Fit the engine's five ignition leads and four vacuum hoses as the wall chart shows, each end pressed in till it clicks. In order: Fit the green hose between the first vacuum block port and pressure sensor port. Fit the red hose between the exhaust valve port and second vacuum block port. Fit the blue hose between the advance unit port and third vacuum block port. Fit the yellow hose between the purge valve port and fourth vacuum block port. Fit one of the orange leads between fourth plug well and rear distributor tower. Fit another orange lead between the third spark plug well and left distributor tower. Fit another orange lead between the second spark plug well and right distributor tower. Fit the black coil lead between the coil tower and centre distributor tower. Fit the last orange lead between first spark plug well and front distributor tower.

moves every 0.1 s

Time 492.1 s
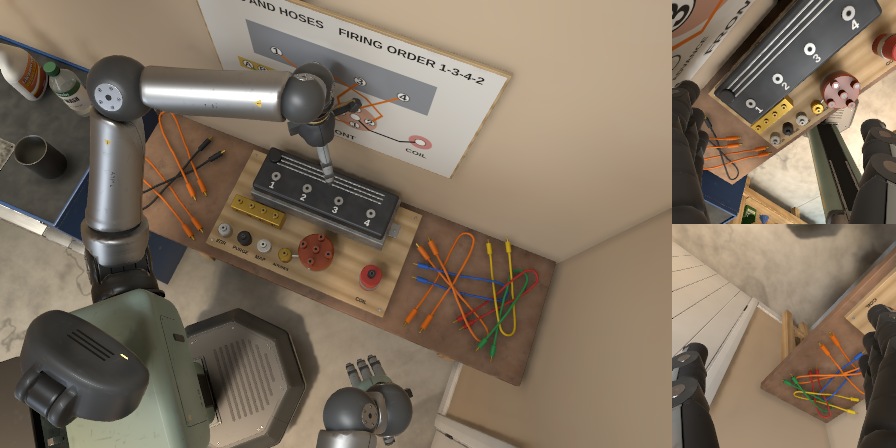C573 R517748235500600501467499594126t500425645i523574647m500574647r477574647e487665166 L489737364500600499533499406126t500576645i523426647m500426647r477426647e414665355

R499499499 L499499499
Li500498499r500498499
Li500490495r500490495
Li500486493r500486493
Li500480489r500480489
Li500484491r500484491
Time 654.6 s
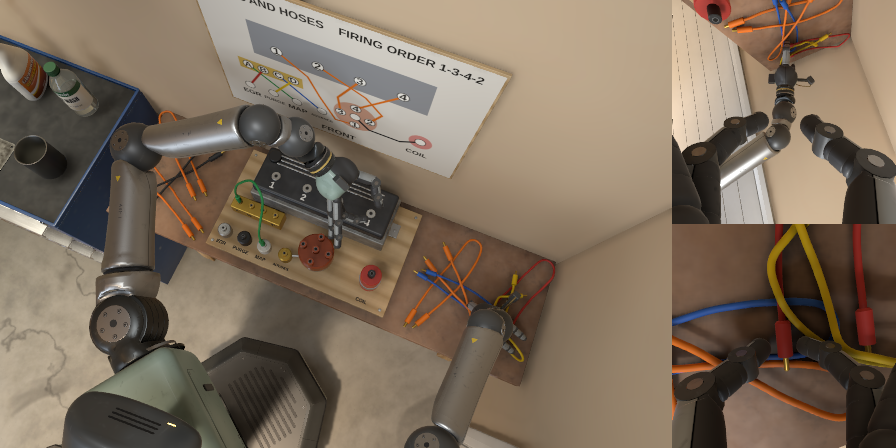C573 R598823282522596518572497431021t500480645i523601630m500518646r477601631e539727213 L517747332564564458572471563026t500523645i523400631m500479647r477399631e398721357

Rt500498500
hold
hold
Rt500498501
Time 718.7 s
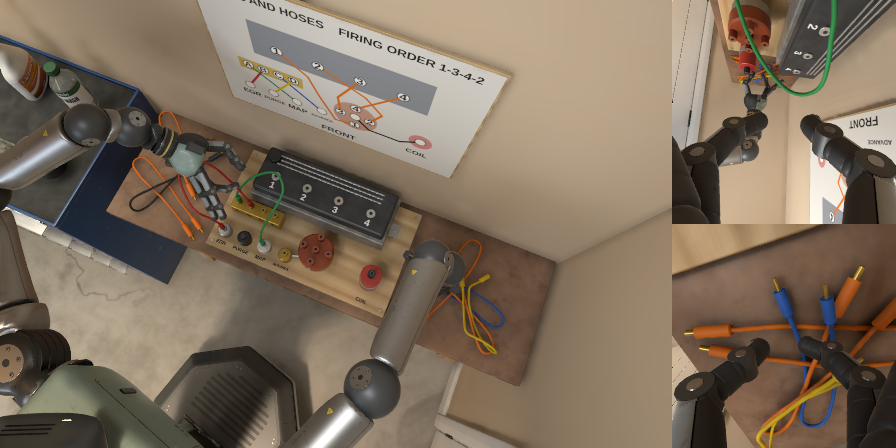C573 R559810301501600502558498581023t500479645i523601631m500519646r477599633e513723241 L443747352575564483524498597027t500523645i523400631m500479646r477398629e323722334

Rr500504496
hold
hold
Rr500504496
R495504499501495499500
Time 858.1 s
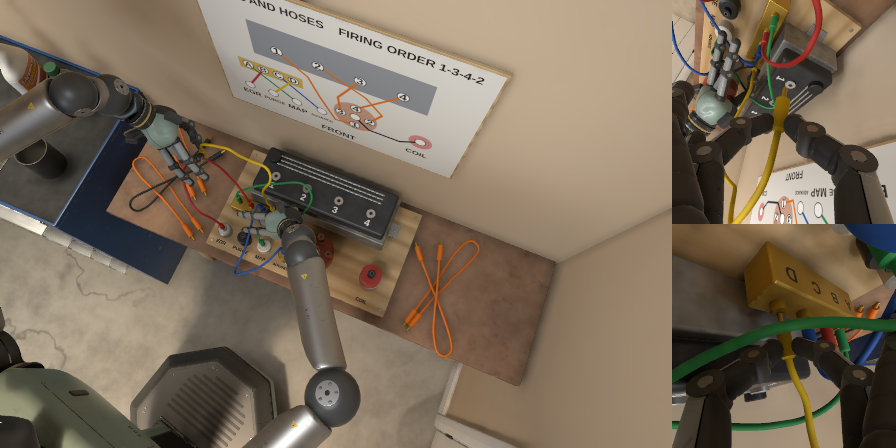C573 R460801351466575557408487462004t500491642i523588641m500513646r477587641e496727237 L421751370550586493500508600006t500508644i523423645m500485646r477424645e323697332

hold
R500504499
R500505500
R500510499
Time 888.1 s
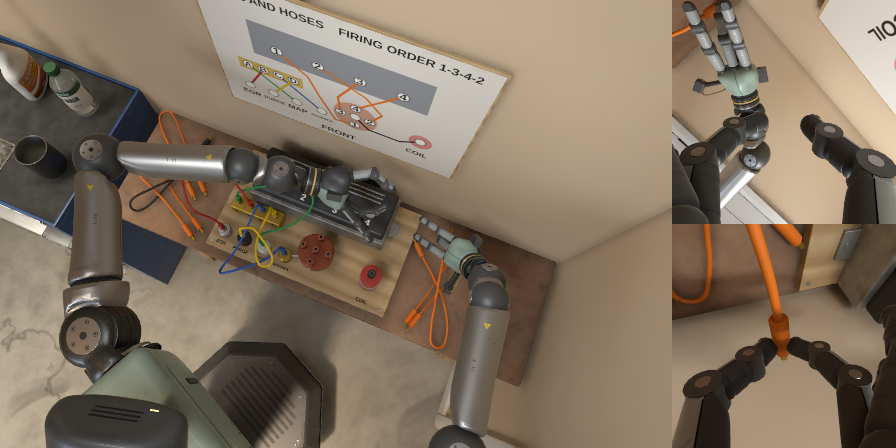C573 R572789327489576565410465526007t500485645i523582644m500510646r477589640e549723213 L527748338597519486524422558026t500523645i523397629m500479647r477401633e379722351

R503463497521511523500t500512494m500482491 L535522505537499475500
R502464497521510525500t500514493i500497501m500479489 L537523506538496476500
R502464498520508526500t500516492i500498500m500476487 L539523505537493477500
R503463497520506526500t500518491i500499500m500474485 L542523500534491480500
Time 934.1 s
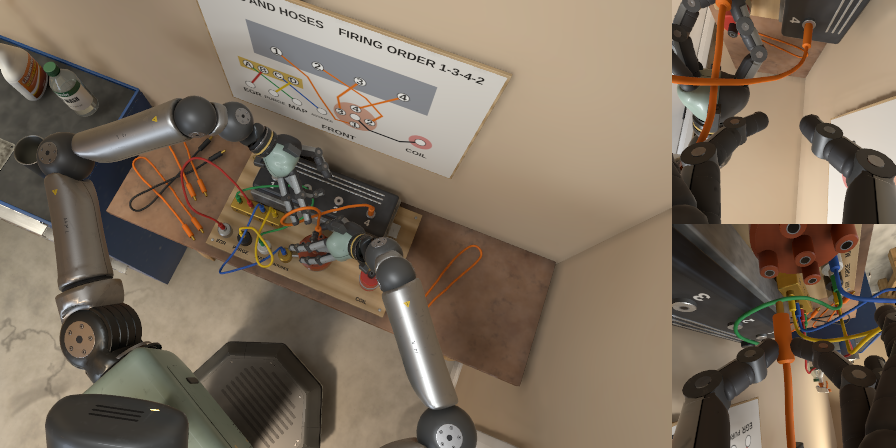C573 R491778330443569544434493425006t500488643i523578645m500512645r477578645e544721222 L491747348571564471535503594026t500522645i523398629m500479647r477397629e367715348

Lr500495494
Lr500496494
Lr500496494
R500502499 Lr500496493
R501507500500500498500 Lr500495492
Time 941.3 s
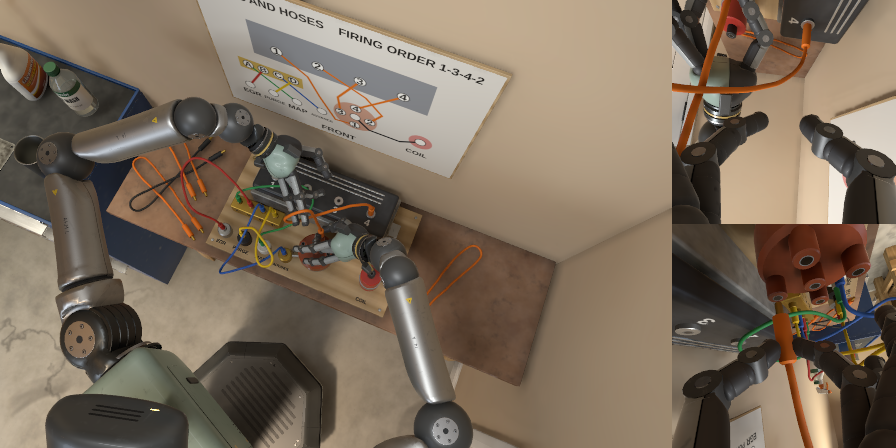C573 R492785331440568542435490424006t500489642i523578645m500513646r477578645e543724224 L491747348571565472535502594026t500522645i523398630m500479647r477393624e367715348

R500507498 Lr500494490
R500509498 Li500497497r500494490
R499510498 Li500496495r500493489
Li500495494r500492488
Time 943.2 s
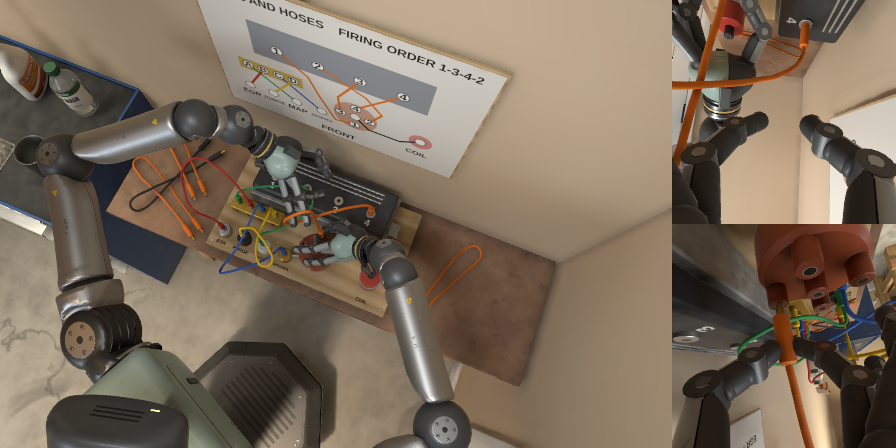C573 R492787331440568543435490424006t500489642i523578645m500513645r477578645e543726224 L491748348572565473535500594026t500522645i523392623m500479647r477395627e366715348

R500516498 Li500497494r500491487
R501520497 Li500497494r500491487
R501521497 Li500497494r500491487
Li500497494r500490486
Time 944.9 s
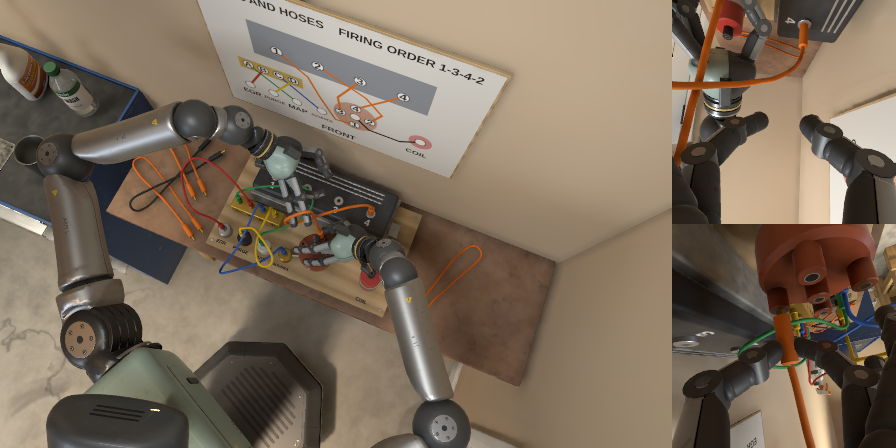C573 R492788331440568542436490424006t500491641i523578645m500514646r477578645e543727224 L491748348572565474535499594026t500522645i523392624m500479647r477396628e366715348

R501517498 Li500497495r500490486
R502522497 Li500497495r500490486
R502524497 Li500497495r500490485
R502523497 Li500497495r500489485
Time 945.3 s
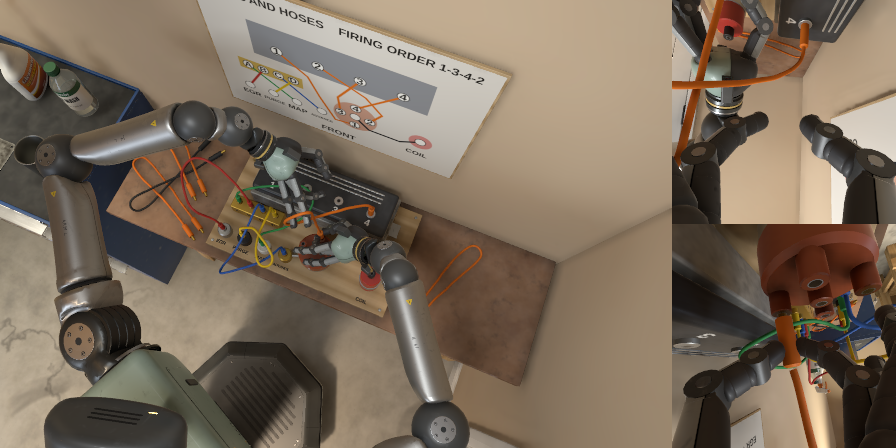C573 R492789331439566544436491424006t500493639i523578645m500516646r477578645e543728224 L491748347572565474535499594026t500522645i523392624m500479647r477397628e366715348

R501522497t500531479 Li500497495r500489485
Li500497495r500489485
Li500497494r500489485
R500521496 Li500497494r500489485
Li500497494r500489485
Li500497494r500489485
Li500497494r500489485
Li500497494r500489485
Li500497494r500489485
Li500497494r500489485
R500518496 Li500497494r500489485
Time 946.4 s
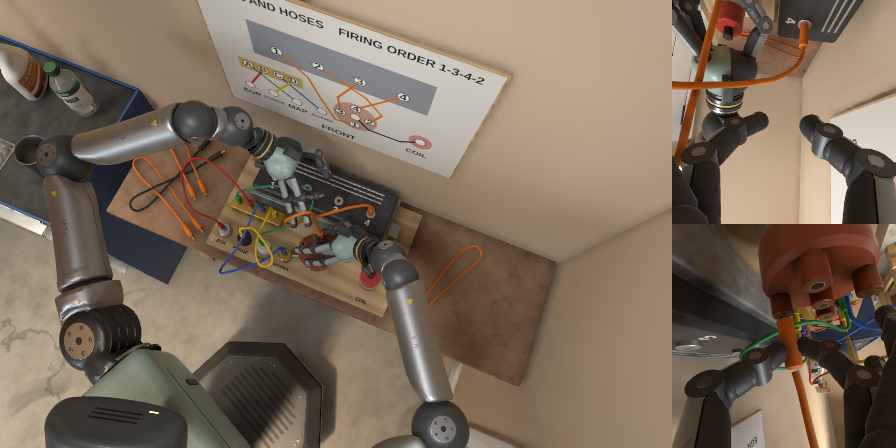C573 R492789331439566543436491424005t500494639i523578645m500517646r477578645e543728224 L491748348572565474535499594026t500522645i523392624m500479647r477397628e367715348

R499510497 Li500497494r500489485
R499506497 Li500497494r500489485
R499505498 Li500497494r500489485
R499506497 Li500497494r500489485
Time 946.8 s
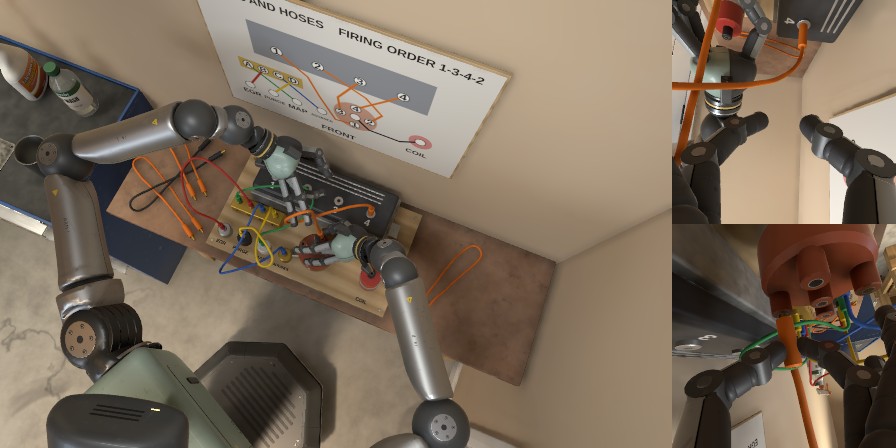C573 R492789331440567542435490424005t500493639i523578645m500517646r477578645e543728224 L491748348572565474535499594026t500522645i523392624m500479647r477397628e366715348

Li500497494r500489485
Li500497494r500489485
R499506497 Li500497494r500489485
R499503497 Li500497494r500489485
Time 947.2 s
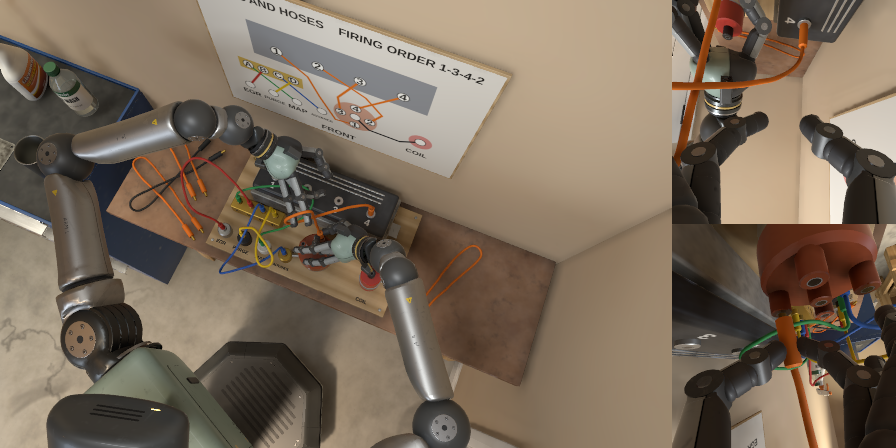C573 R492789331440568543435490424005t500493639i523578645m500516646r477578645e543727224 L491748348572565474535499594026t500522645i523392624m500479647r477396628e366715348

R500500497499501500500 Li500497494r500489485
R500499497500506500500 Li500497494r500490485
R499500497500511500500 Li500497494r500490486
R499502496500513500500 Li500497494r500491486
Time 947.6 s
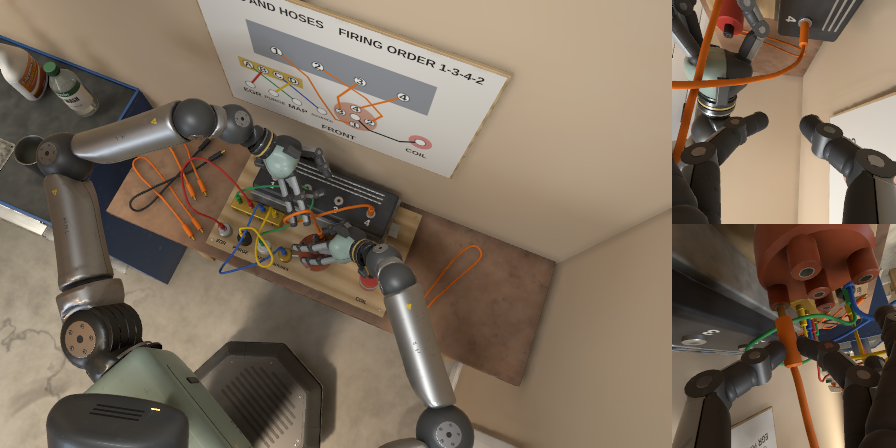C573 R492787331444567548428490431006t500493640i523578645m500516646r477578645e545728222 L491747348572564473535500594026t500522645i523392624m500479647r477394626e366715348

R499504496499513499500 Li500497494r500491487
R499505497499514499500 Li500497494r500491487
R499505497500513500500 Li500497494r500492488
R500504497500508500500 Li500497494r500492488
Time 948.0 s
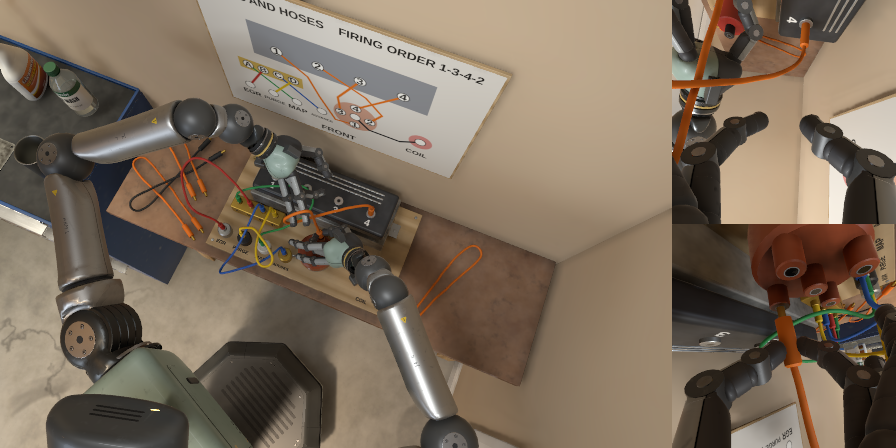C573 R492787331454568558417490446006t500493640i523578645m500516646r477578645e547731217 L491747348572564473535501594026t500522645i523392624m500479647r477394626e366715348

Li500497494r500492488
Li500497494r500492488
Li500497494r500492488
Li500497494r500492488
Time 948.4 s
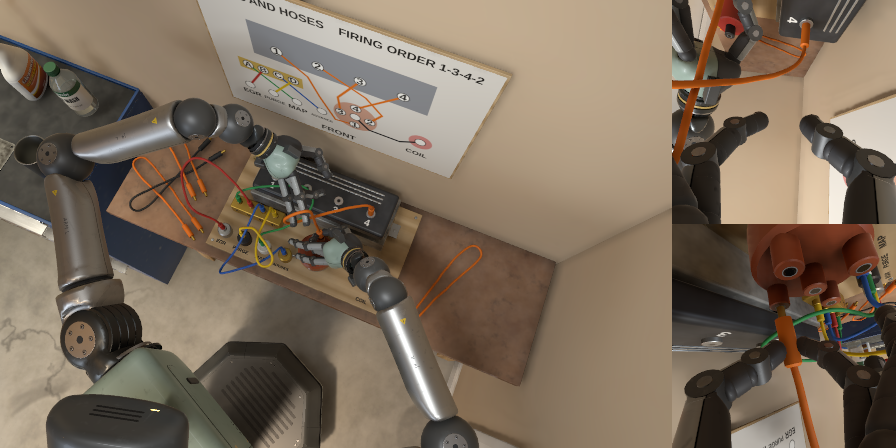C573 R492787331455568558416490446006t500493640i523578645m500516646r477578645e547731217 L491747348571564473535501594026t500522645i523392624m500479647r477394626e367715348

Li500497494r500492488
R501503498 Li500497494r500492488
R502504498 Li500497494r500492488
R502509497 Li500497494r500492488
R502515497 Li500497494r500492488
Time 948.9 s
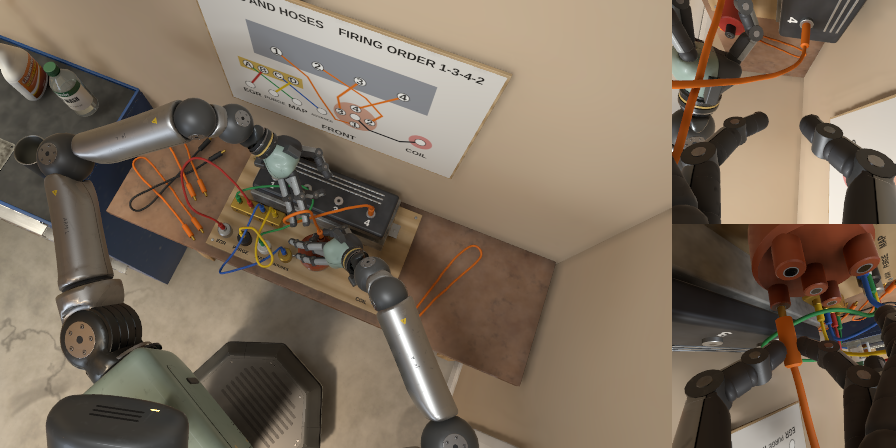C573 R492787331455567558416490446006t500493640i523578645m500516646r477578645e547731217 L491747348571564473535501594026t500522645i523392624m500479647r477394626e367715348

R502519497 Li500497494r500492488
R502521496 Li500497494r500492488
R502519497 Li500497494r500491487
Re498504503 Li500497494r500491487
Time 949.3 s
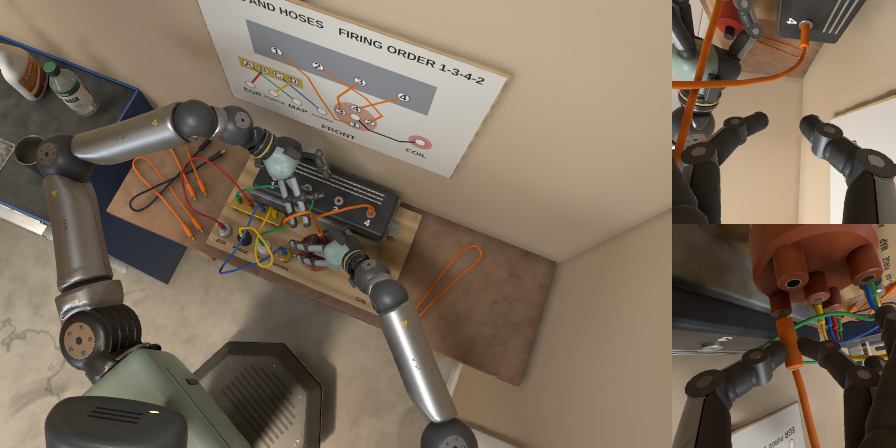C573 R492789330454566559416490446005t500494639i523578645m500517646r477578645e547733216 L491748348572565473535500594026t500522645i523392624m500479647r477395627e367715348

R502518497497501499500 Li500497494r500491487
Li500497494r500491487
Li500497494r500491486
Li500497494r500491486
Li500497494r500491486
Li500497494r500491486
Li500497494r500491486
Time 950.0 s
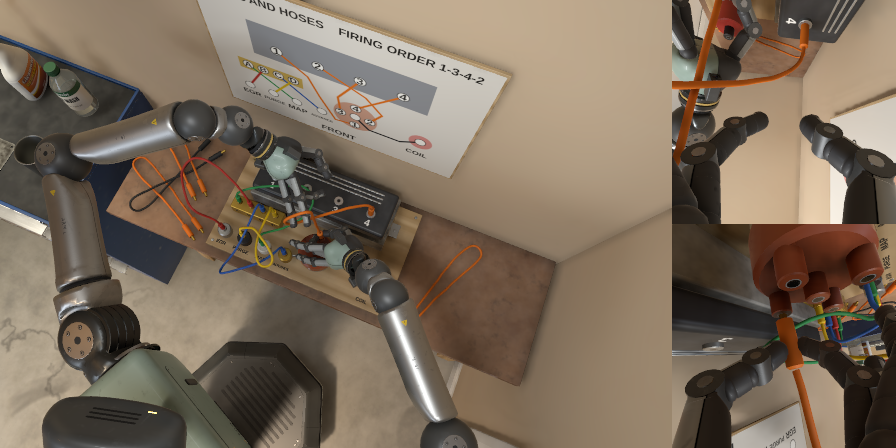C573 R492789331454566559416490446005t500494639i523578645m500517646r477578645e547732216 L491748348572565474535499594026t500522645i523392624m500479647r477395627e366715348

Li500497494r500491486
Li500497494r500491486
R502516497 Li500497494r500491486
R501509497 Li500497494r500491486
R501503498 Li500497494r500491486
R501503498 Li500497494r500491486
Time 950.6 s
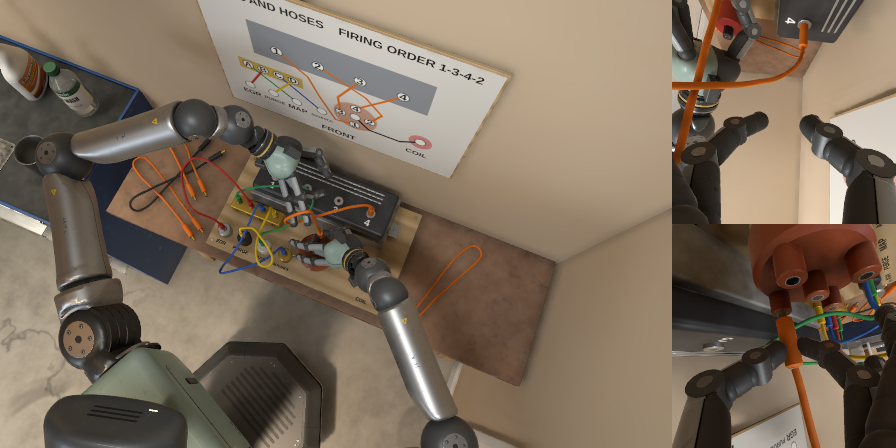C573 R492789331454568558416489447005t500494639i523578645m500517646r477578645e547731217 L491748348572564474535500594026t500522645i523392624m500479647r477395627e366715348

R501503498 Li500497495r500491486
Li500497495r500491486
Li500497495r500491486
Li500497494r500491486
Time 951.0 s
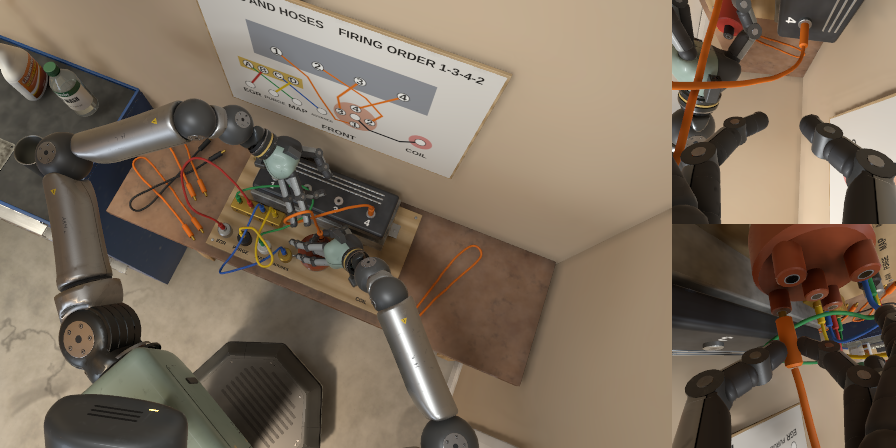C573 R492788331454568558416489447005t500494639i523578645m500517646r477578645e547731217 L491747348572565473535500594026t500522645i523392624m500479647r477395627e366715348

R500501498 Li500497494r500491486
R500499498500499499500 Li500497494r500491486
R500500498500492499500 Li500497494r500491487
R501503499500486499500 Li500497494r500492487
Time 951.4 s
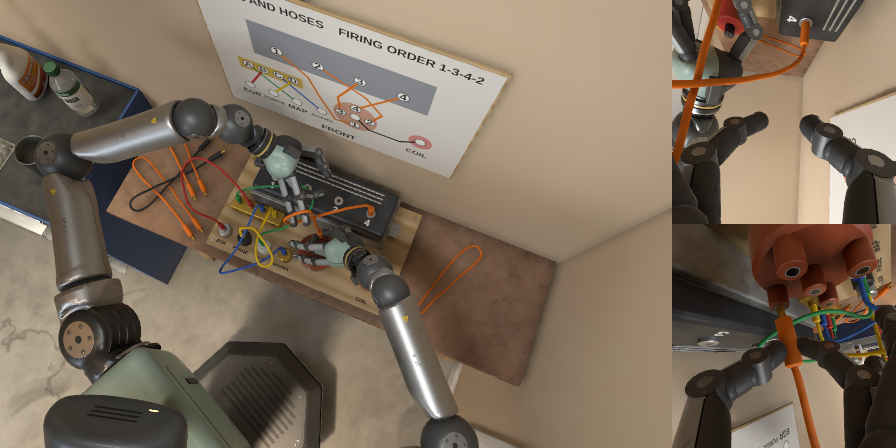C573 R492787330450568555420490440005t500494640i523578645m500517646r477578645e547730218 L491747348572564473535500594026t500522645i523392624m500479647r477394626e366714348

R501504500499483499500 Li500497494r500492488
R501504500499483500500 Li500497494r500492488
R501504500500482500500 Li500497494r500492488
R501504500500482499500 Li500497494r500492488
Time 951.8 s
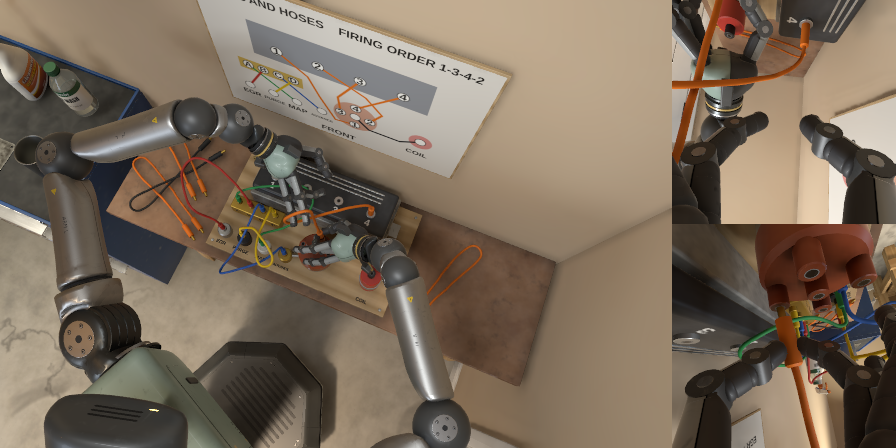C573 R492787331438567540438490422005t500494639i523578645m500517646r477578645e543727224 L491747348571564473535501594026t500522645i523392624m500479647r477394626e366714348

R501504500499483499500 Li500497494r500492488
R500504500499484500500 Li500497494r500492488
R500504499500490500500 Li500497494r500492488
Li500497494r500492488
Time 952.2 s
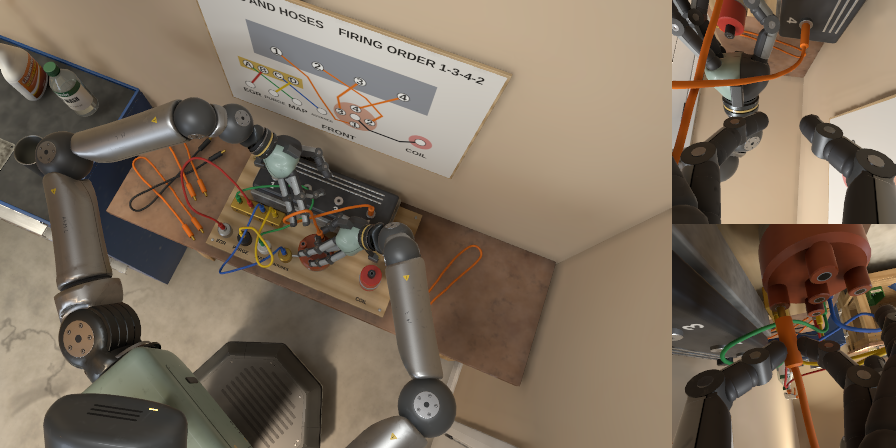C573 R492787332432567528454490412005t500494639i523578645m500517646r477578645e537723233 L491747348571564473535501594026t500522645i523392624m500479647r477394625e366714348

R501504497500500499500 Li500497494r500492488
Li500497494r500492488
Li500497494r500492488
Li500497494r500492488
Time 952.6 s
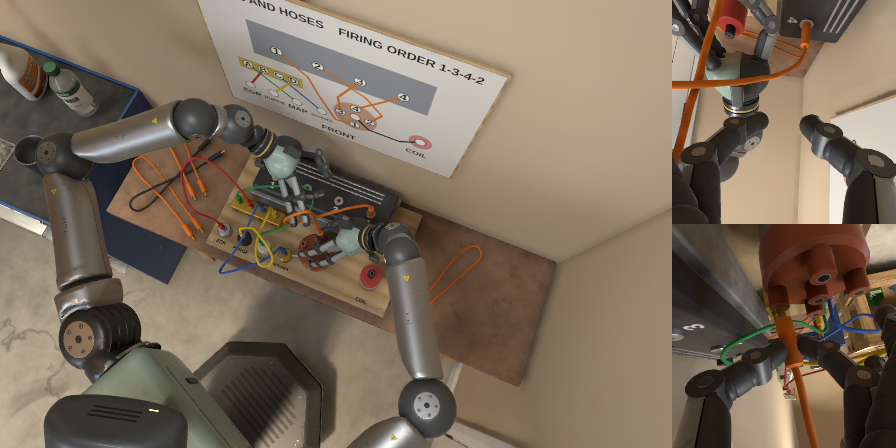C573 R492787331432568528454490412005t500494639i523578645m500517646r477578645e537722233 L491747348571564473535501594026t500522645i523392624m500479647r477394625e366714348

R500503499 Li500497494r500492488
R500505500 Li500497494r500492488
R501511499 Li500497494r500492488
R501516498 Li500497494r500492488
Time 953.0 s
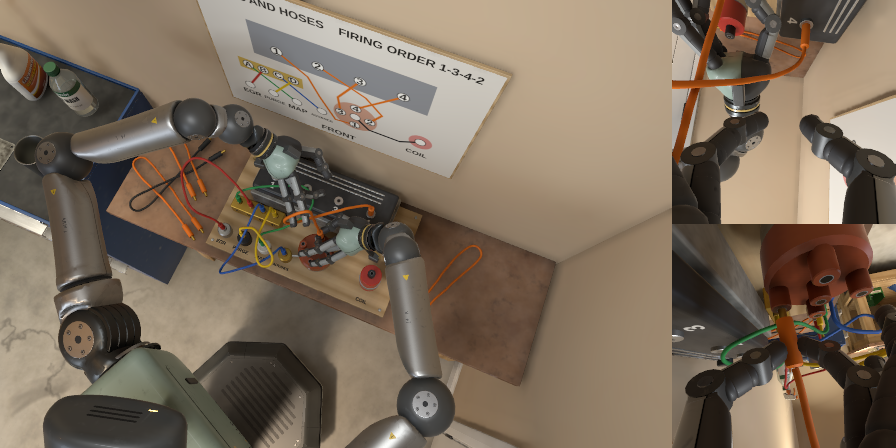C573 R492788332432567528454490412005t500494639i523578645m500517646r477578645e536723234 L491747348571565473535501594026t500522645i523392624m500479647r477394626e366715348

R502520498 Li500496494r500492488
R502520498 Li500496494r500491487
R501519498 Li500496494r500491487
Li500497494r500491486
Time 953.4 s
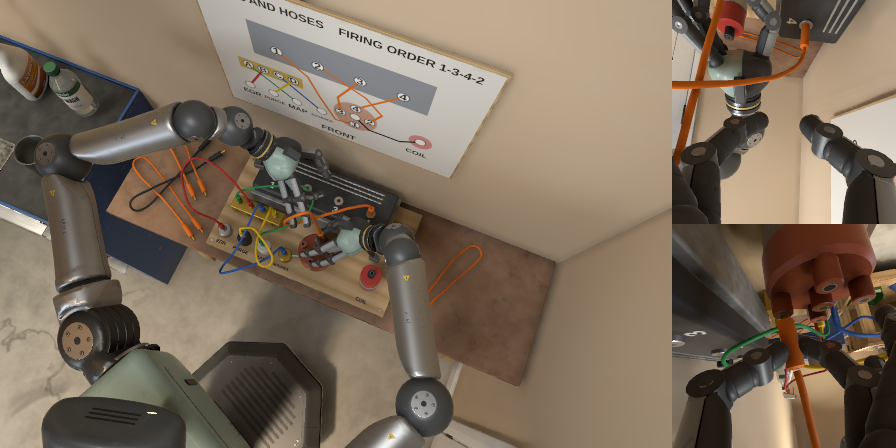C573 R492789332431567528454490412005t500495639i523578645m500518646r477578645e536724234 L491748347572565474535499594026t500522645i523392624m500479647r477395627e366715348

Li500497494r500491486
Li500497494r500490486
R501518497 Li500497494r500490486
Li500497494r500490486
Li500497494r500490486
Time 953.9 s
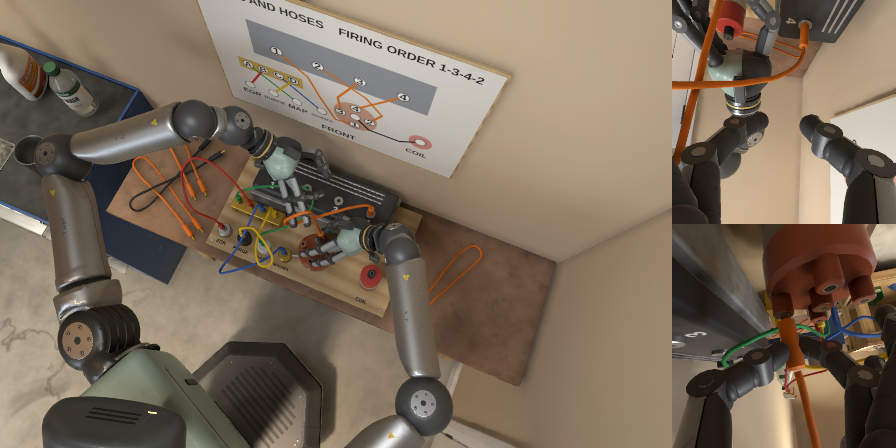C573 R493789332431567528454490412005t500496638i523578645m500518646r477578645e536724234 L491748348572565474535499594026t500522645i523392624m500479647r477395627e366715348

Li500497494r500490486
Li500497494r500490486
Li500497494r500490486
Li500497494r500490486
R500515497 Li500497494r500490486
R500508498 Li500497494r500490486
R500503498 Li500497494r500490486
R499503498 Li500497494r500490486
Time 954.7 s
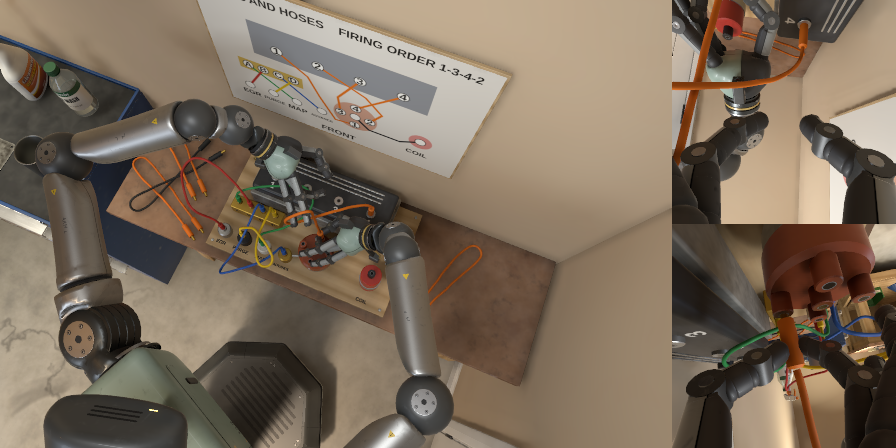C573 R492789332432568527454489412005t500495639i523578645m500518646r477578645e536723234 L491748348572564474535500594026t500522645i523392624m500479647r477395627e366715348

Li500497494r500491486
Li500497494r500491486
Li500497494r500490486
Li500497495r500490486
R500504498 Li500497495r500490486
R500505498 Li500497495r500490486
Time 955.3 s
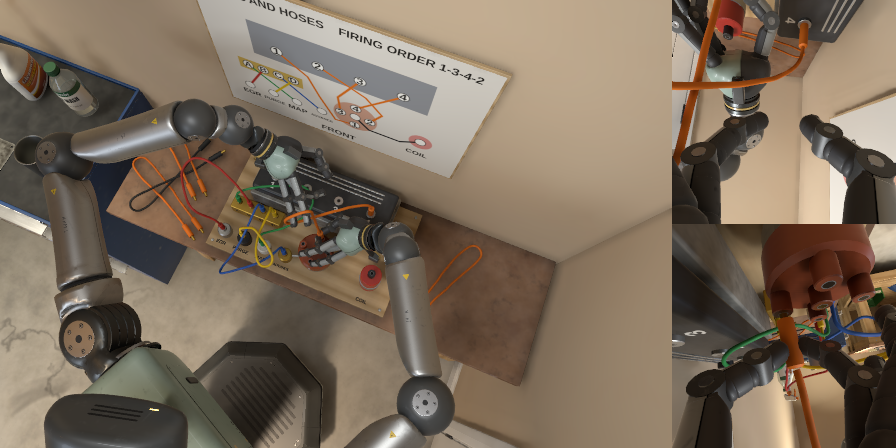C573 R492789332432568528454489412005t500495639i523578645m500518646r477578645e536723234 L491748348572565474535499594026t500522645i523392624m500479647r477395627e366715348

R501511498 Li500497495r500490486
R501516497 Li500497495r500490486
R501521497 Li500497494r500490486
R502524497 Li500497494r500490486
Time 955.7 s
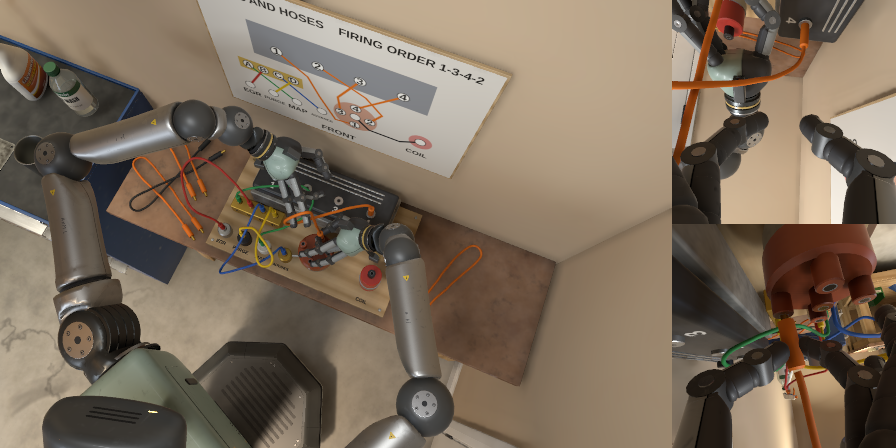C573 R492789332431567528454490412005t500496638i523578645m500518646r477578645e536724234 L491747347572565474535499594026t500522645i523392624m500479647r477395627e366715348

R501524497 Li500497494r500490486
Rt500526482m500447452 Li500497494r500490486
Li500497494r500491486
Li500497494r500491486
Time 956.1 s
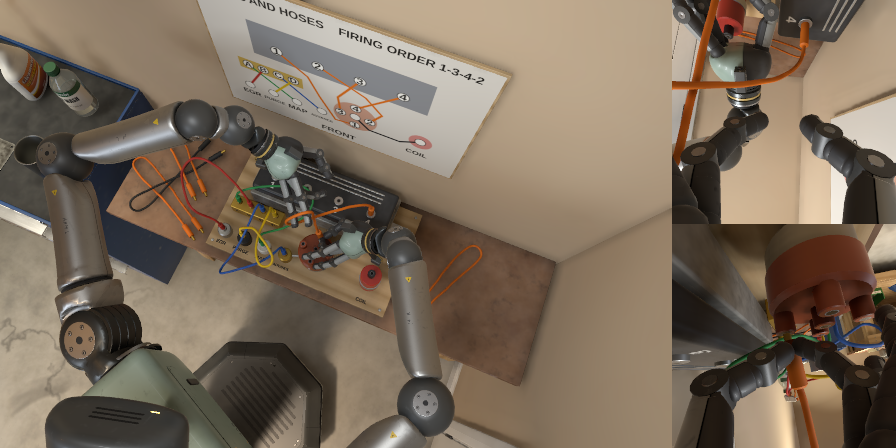C573 R494793331431567528454489412000t500499637i523578645m500514646r477578645e536726234 L492748347572565473535500594026t500522645i523392624m500479647r477395627e366715348

Li500497494r500491486
Li500497494r500491486
Li500497494r500491486
Li500497494r500491486
Li500497494r500491486
Li500497494r500491486
Li500497494r500491486
R495507500 Li500497494r500491486
R495500501 Li500497494r500491486
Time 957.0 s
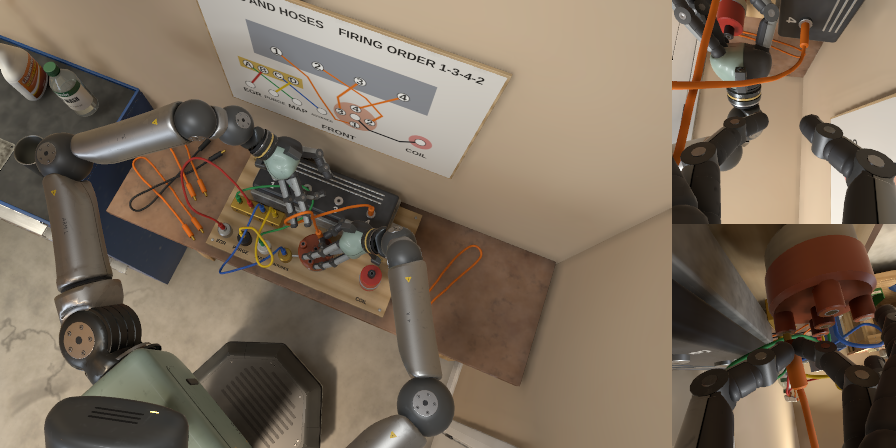C573 R494793331431567528454489412000t500499637i523578645m500514646r477578645e536726234 L491748348572565474535500594026t500522645i523392624m500479647r477395627e366715348

R494495501 Li500497494r500491486
R494495501 Li500497494r500491486
R494495501 Li500497494r500491486
Li500497495r500491486
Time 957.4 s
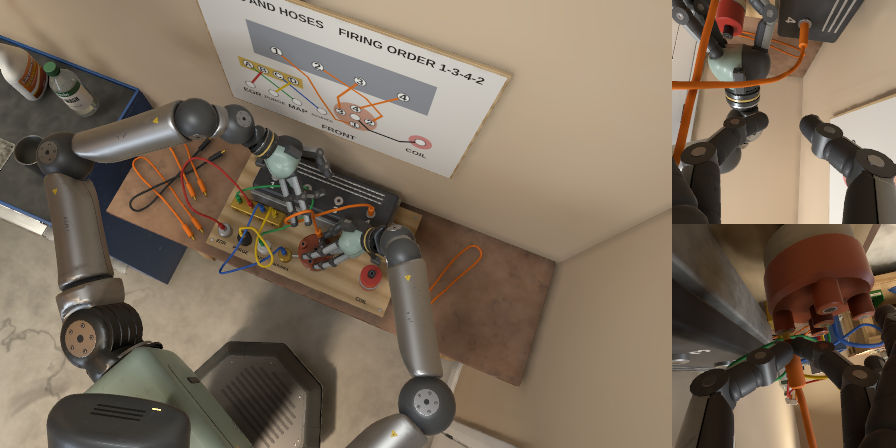C573 R494792331432568527453489412000t500498638i523578645m500513646r477578645e537725234 L492748348572565473535500594026t500522645i523392623m500479647r477395627e366715348

Li500497495r500491486
R495496501t500523483i500501500m500448452r500501500 Li500497495r500491486
R497496501t500512493i500508496m500460472r500508496 Li500497495r500491486
R499495500502501500500t500492503i500517491m500489493r500514492 Li500497495r500491486
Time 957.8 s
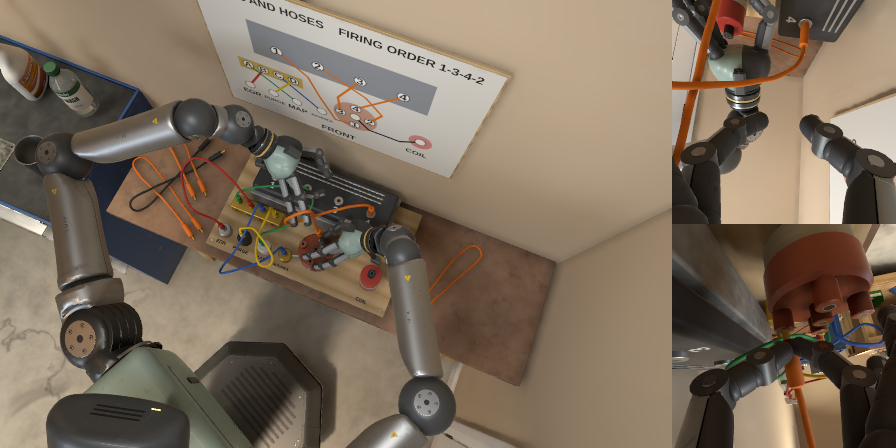C573 R494791331432568528454489412000t500498638i523582643m500512646r477582643e537724233 L491747348572564473535500594026t500522645i523392624m500479647r477394626e366715348

R502493499502506499500t500479506i500518489m500508500r500518489 Li500497495r500491487
R504495497502511498500t500478506i500518487m500512501r500516489 Li500497494r500492488
R505490494503514498500t500483505m500514503r500513491 Li500499497r500498495
R504489490504515497500i500508493 Li500499498r500499496
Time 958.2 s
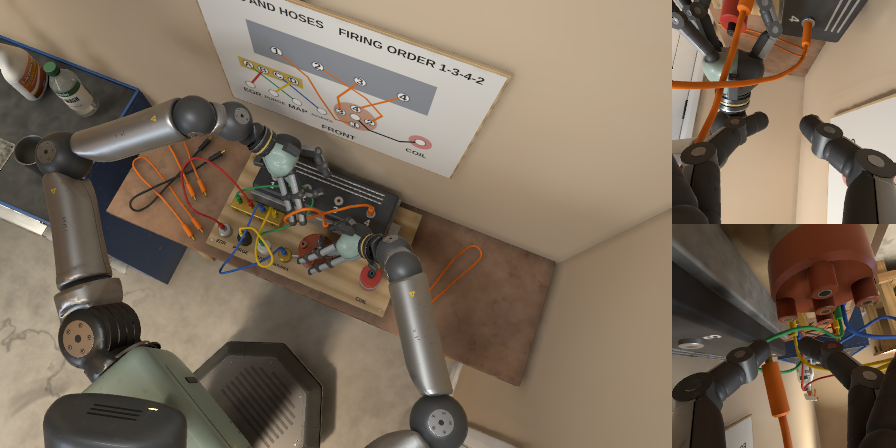C573 R495788330440569540439494421025t500478644i523599632m500520646r477600631e542726226 L491747348571564471535503594026t500522645i523393625m500479647r477390621e366714348

R502489487504515497500t500497501i500504496e516500471 Li500500498r500500497
R499490486504515497500i500504497e514499473 Li500498496r500499496
R497492487503513498500e511503478 Li500497495r500498496
R497495489502509498500 Li500496494r500498495
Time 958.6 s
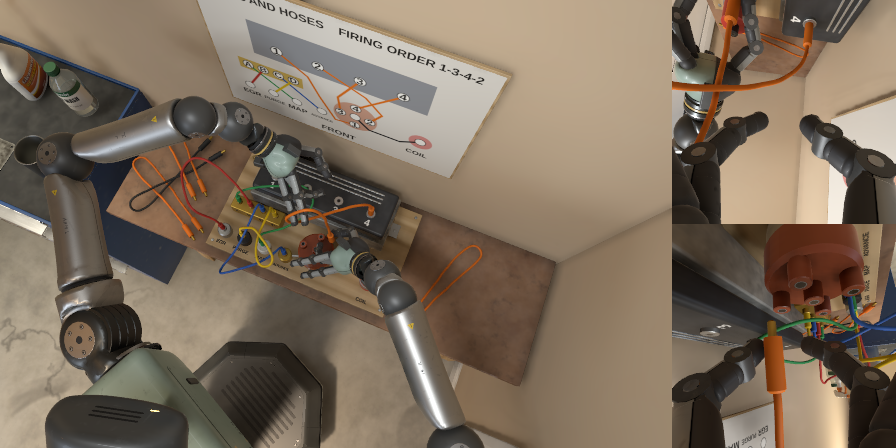C573 R495785325453569555424500435028t500476645i523602630m500522646r477602629e549726214 L491747348571564471535503594026t500522645i523395627m500479647r477393624e367715348

R498499493501505499500i500501499 Li500495493r500497494
Li500495492r500497494
Li500495492r500496493
Li500495492r500496493
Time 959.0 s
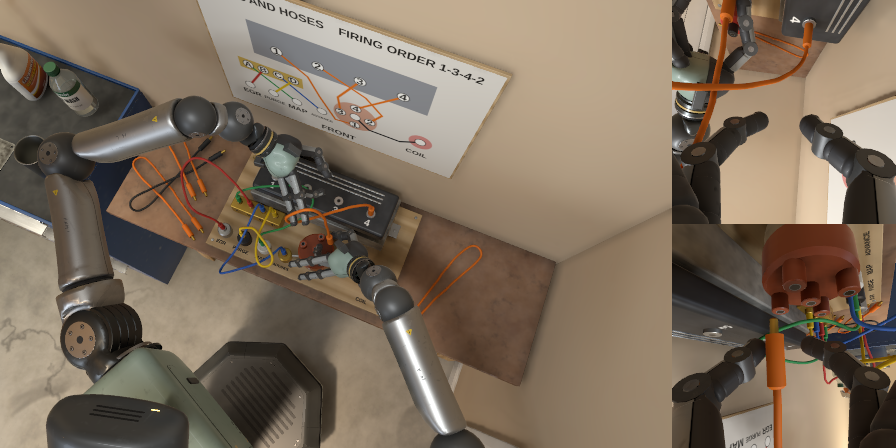C573 R495785325455569557423501437028t500476645i523603629m500522646r477602629e549727212 L491747348571564471535503594026t500522645i523393625m500479647r477393625e367715348

Li500495492r500496493
Li500495492r500496493
Li500495493r500496493
Li500496493r500496493
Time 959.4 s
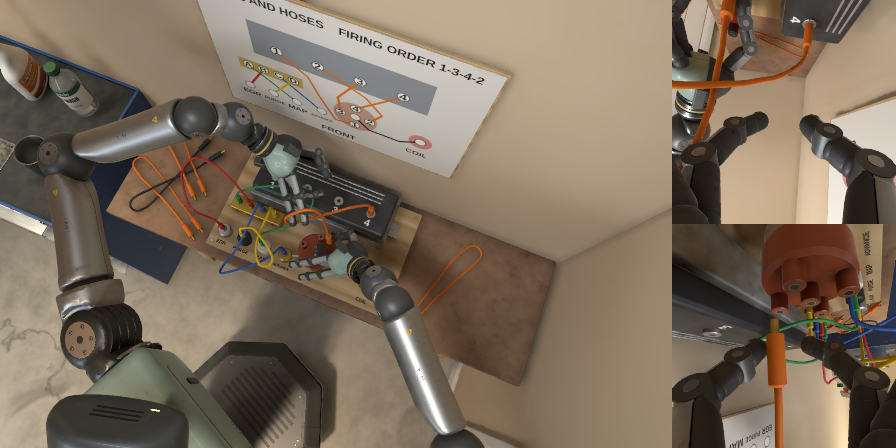C573 R495785325455569557423501437028t500476645i523603629m500522646r477602629e549727212 L491747348571564471535503594026t500522645i523392624m500479647r477393624e367715348

Li500496493r500496493
Li500496494r500496493
Li500496494r500496493
Li500496494r500496493
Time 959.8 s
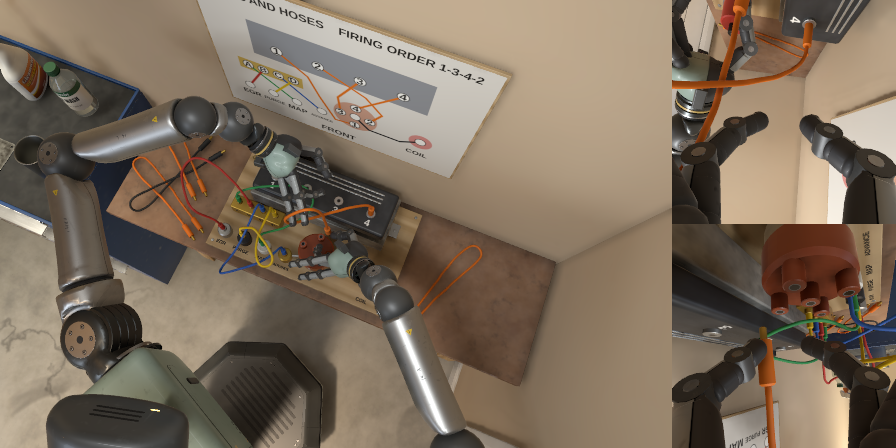C573 R495785325455569557423501437028t500476645i523603629m500522646r477602629e549727212 L491747348571564471535503594026t500522645i523392623m500479647r477392624e367715348

Li500497494r500496493
Li500497494r500496493
Li500497494r500497493
Li500497494r500497494
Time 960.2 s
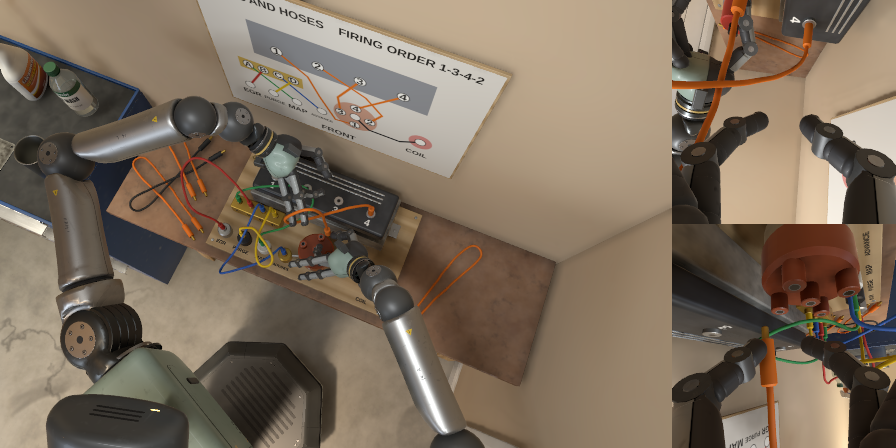C573 R495785325455569557423501437028t500476645i523603629m500522646r477602629e549727212 L491747348571564471535503594026t500522645i523392623m500479647r477392623e367715348

Li500497494r500497494
Li500497494r500497494
Li500497494r500497494
R500496501 Li500497494r500497494
R500492505501500499500 Li500497494r500497494
